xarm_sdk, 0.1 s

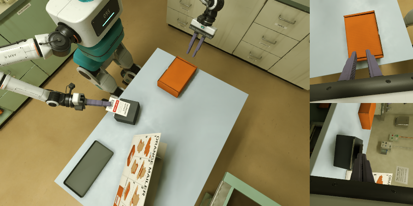R 306 -337 115, 85 45 -29, 29 8 96, 0. L 569 129 161, -7 -49 -87, -99 14 0, 27. Base. Camera 681 -493 955, -18 31 -93, 88 47 -1
right.set_servo_cartesian([306.4, -337.5, 114.9, 106.8, -3.5, 116.7])
right.set_gripper_position(1)
left.set_servo_cartesian([568.5, 129.2, 160.9, 179.8, -29.8, -97.9])
left.set_gripper_position(179)
base.move(0.0, 0.0, 0.0)

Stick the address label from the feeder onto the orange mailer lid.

right.set_servo_cartesian([339.8, -343.7, 142.6, 107.4, -3.4, 115.4])
right.set_gripper_position(0)
left.set_servo_cartesian([568.5, 129.3, 160.8, 179.8, -29.8, -97.8])
